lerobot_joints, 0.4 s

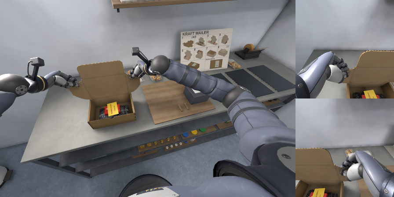R joints 59 39 -59 108 38 -64 94, 615 -69 1026, 19 61 -77, 96 -29 0, 0, tips 16 38 124, 21 51 125, 4 53 125, -12 53 122, -28 58 109. L joints 58 57 -55 102 63 -48 69, 626 205 1029, 15 -63 -76, -98 -22 -1, 0, tips 16 -38 124, 21 -50 124, 4 -52 125, -12 -53 121, -27 -56 109. Torso joints 714. Base. Head -16 50. Camera 125 -21 1421, 62 -17 -77, -27 -96 0
{"right_j1.pos": 59.2, "right_j2.pos": 38.6, "right_j3.pos": -59.2, "right_j4.pos": 107.6, "right_j5.pos": 38.2, "right_j6.pos": -63.7, "right_j7.pos": 93.7, "right_grip.pos": 0, "right_thumb_x.pos": 15.6, "right_thumb_y.pos": 38.4, "right_thumb_z.pos": 123.9, "right_index_x.pos": 21.4, "right_index_y.pos": 50.6, "right_index_z.pos": 125.0, "right_middle_x.pos": 4.2, "right_middle_y.pos": 52.6, "right_middle_z.pos": 124.6, "right_ring_x.pos": -12.2, "right_ring_y.pos": 53.1, "right_ring_z.pos": 122.4, "right_little_x.pos": -27.9, "right_little_y.pos": 58.0, "right_little_z.pos": 109.0, "left_j1.pos": 57.5, "left_j2.pos": 56.6, "left_j3.pos": -55.0, "left_j4.pos": 102.0, "left_j5.pos": 62.7, "left_j6.pos": -48.5, "left_j7.pos": 68.8, "left_grip.pos": 0, "left_thumb_x.pos": 15.6, "left_thumb_y.pos": -37.8, "left_thumb_z.pos": 123.6, "left_index_x.pos": 21.2, "left_index_y.pos": -50.4, "left_index_z.pos": 124.2, "left_middle_x.pos": 4.4, "left_middle_y.pos": -51.9, "left_middle_z.pos": 124.8, "left_ring_x.pos": -12.4, "left_ring_y.pos": -53.5, "left_ring_z.pos": 121.3, "left_little_x.pos": -27.1, "left_little_y.pos": -56.3, "left_little_z.pos": 108.8, "t1.pos": 714.2, "forward.pos": 0.0, "left.pos": 0.0, "turn_left.pos": 0.0, "pan.pos": -15.6, "tilt.pos": 50.1}

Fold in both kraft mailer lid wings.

{"right_j1.pos": 56.9, "right_j2.pos": 37.5, "right_j3.pos": -56.1, "right_j4.pos": 107.6, "right_j5.pos": 37.5, "right_j6.pos": -65.2, "right_j7.pos": 91.8, "right_grip.pos": 0, "right_thumb_x.pos": 17.1, "right_thumb_y.pos": 58.6, "right_thumb_z.pos": 115.5, "right_index_x.pos": 20.0, "right_index_y.pos": 39.4, "right_index_z.pos": 120.0, "right_middle_x.pos": 4.8, "right_middle_y.pos": 49.0, "right_middle_z.pos": 122.3, "right_ring_x.pos": -11.5, "right_ring_y.pos": 48.0, "right_ring_z.pos": 120.3, "right_little_x.pos": -27.9, "right_little_y.pos": 58.5, "right_little_z.pos": 108.7, "left_j1.pos": 57.5, "left_j2.pos": 56.7, "left_j3.pos": -55.0, "left_j4.pos": 102.0, "left_j5.pos": 62.7, "left_j6.pos": -48.6, "left_j7.pos": 68.9, "left_grip.pos": 0, "left_thumb_x.pos": 16.7, "left_thumb_y.pos": -56.0, "left_thumb_z.pos": 116.5, "left_index_x.pos": 20.0, "left_index_y.pos": -43.4, "left_index_z.pos": 120.6, "left_middle_x.pos": 4.3, "left_middle_y.pos": -47.2, "left_middle_z.pos": 122.5, "left_ring_x.pos": -12.0, "left_ring_y.pos": -50.1, "left_ring_z.pos": 119.9, "left_little_x.pos": -26.9, "left_little_y.pos": -56.5, "left_little_z.pos": 108.7, "t1.pos": 714.5, "forward.pos": -0.1, "left.pos": 0.0, "turn_left.pos": 0.0, "pan.pos": -15.5, "tilt.pos": 50.2}
